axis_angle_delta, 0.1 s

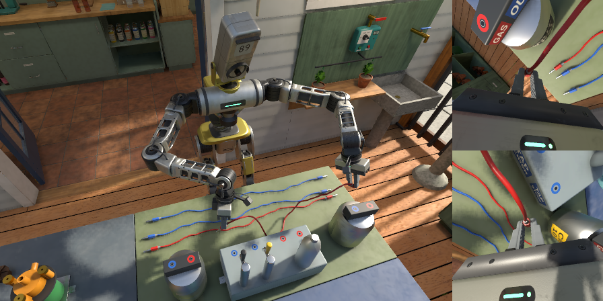R 548 -173 135, 26 -12 -96, 91 -31 29, 14. L 557 368 191, 33 20 -92, -81 -44 -38, 14. Base. Camera 999 -289 1016, -67 19 -72, 28 96 -1

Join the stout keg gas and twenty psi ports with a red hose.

right position: 0.7 5.1 1.1; rotation: 0.82 -0.25 -0.51 12.6; gripper: 0.0
left position: 1.1 -0.3 3.2; rotation: -0.73 -0.31 0.61 13.9; gripper: 0.0
base: 0.0 0.0 0.0
